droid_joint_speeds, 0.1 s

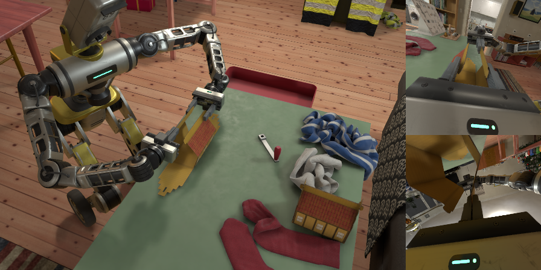R joints 58 19 -50 78 -50 75 -65, 433 60 854, -40 91 -13, -92 -39 9, 1. L joints 30 84 -48 120 4 34 -111, 408 182 844, 39 -92 -2, -92 -39 0, 58. Torso joints 193. Base. Camera 1144 -462 1663, -54 49 -68, 67 74 0

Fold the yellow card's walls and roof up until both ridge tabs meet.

[-0.04, 0.01, -0.01, 0.00, -0.01, 0.00, -0.04, 1.00, 0.00, 0.00, 0.00, 0.00, 0.01, 0.00, -0.01, 0.48, 0.000, 0.000, 0.000, 0.00]
